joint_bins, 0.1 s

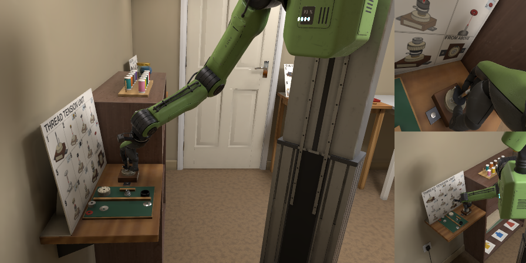R joints -9 34 79 -78 105, 307 -503 36, 1 4 -100, -21 -98 -4, 21, tips 17 22 107, 16 73 108, 7 43 74, -10 40 66. Torso joints 887. Base. Camera 848 272 516, -71 -61 -34, -66 75 4

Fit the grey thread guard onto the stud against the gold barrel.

132 127 125 122 136 56 128 128 128 128 128 128 128 128 128 128 128 128 128 128 128 128
